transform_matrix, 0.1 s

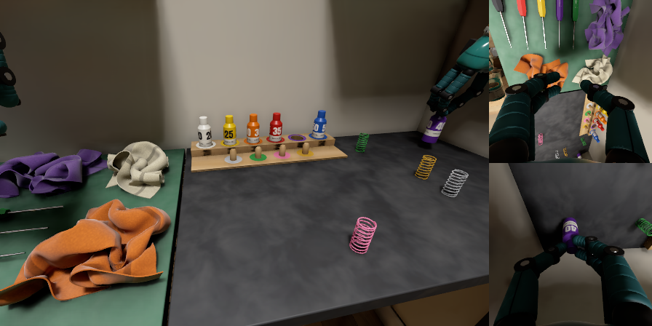R 560 -598 106, 28 -2 -96, 6 100 0, 8, tips 0 -14 145, 12 11 146, -12 13 146. L 445 160 183, 34 -2 -94, 94 -6 34, 30, tips 0 24 145, 12 -24 146, -12 -23 146. Base. Head -14 29. Camera 191 -22 232, 85 -22 -48, -25 -97 0
right matrix: -0.959 0.059 0.278 0.560 0.057 0.998 -0.016 -0.598 -0.278 0.001 -0.960 0.106; gripper: 0.008; thumb: 0.000 -0.014 0.145; index: 0.012 0.011 0.146; middle: -0.012 0.013 0.146
left matrix: 0.066 0.938 0.341 0.445 0.998 -0.062 -0.021 0.160 0.002 0.341 -0.940 0.183; gripper: 0.030; thumb: 0.000 0.024 0.145; index: 0.012 -0.024 0.146; middle: -0.012 -0.023 0.146
base: 0.000 0.000 0.000
head: -0.248 0.499

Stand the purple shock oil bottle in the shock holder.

right matrix: -0.959 0.059 0.278 0.555 0.057 0.998 -0.014 -0.581 -0.278 0.002 -0.961 0.111; gripper: 0.000; thumb: 0.000 -0.007 0.142; index: 0.012 0.006 0.145; middle: -0.012 0.007 0.144
left index: 0.012 -0.023 0.146
